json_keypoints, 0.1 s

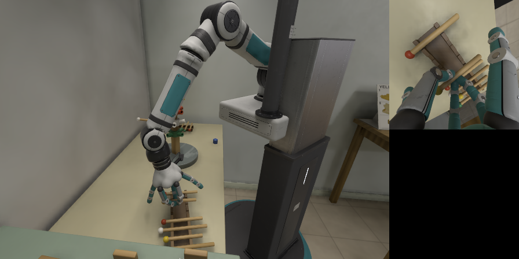R 38 513 74, -17 -18 -97, -88 47 7, 7, tips 0 -10 145, 97 -31 142, 6 10 146, -6 10 146, -100 -33 140. Base. Camera -415 747 576, 75 -52 -41, -57 -82 0
{"arm": {"points": [58.5, 534.6, 189.8, 49.3, 506.4, 72.8, 25.8, 518.9, 74.7], "thumb": [0.0, -10.1, 145.4], "index": [96.8, -31.3, 141.6], "middle": [6.3, 10.3, 146.0], "ring": [-5.7, 10.3, 145.7], "little": [-99.6, -32.5, 139.9]}, "base": [0.0, 0.0, 0.000]}

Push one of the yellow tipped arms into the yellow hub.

{"arm": {"points": [93.5, 532.8, 222.7, 90.6, 505.1, 104.3, 55.7, 524.0, 107.5], "thumb": [0.0, 19.1, 121.2], "index": [93.5, -30.3, 143.7], "middle": [-10.3, -14.3, 124.1], "ring": [9.7, -14.3, 124.7], "little": [-95.4, -31.0, 142.5]}}
